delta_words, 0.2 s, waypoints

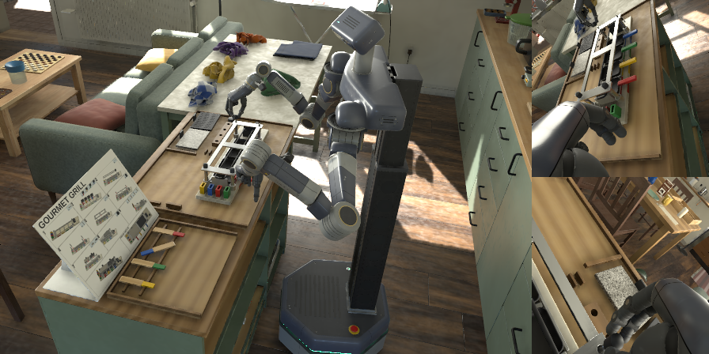R -104 1006 1899, -6 100 -2, -96 -6 -26, 10, tips 15 34 124, 24 58 126, 6 59 125, -10 43 56, -22 42 51. L -13 922 1235, 1 100 0, 19 0 -98, 66, tips 15 -6 125, 24 -88 126, 6 -87 125, -10 -40 66, -21 -39 59. Base. Camera 1154, 2 58 82, 100 -3 0

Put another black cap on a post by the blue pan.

R right 2 down 10 away 1 tipnear 1 tipleft 1 close 10t501511497i499494498m500495498r500500500l501500500 Lt500501500i500500500m500501500r500500500l500500500 B500500500
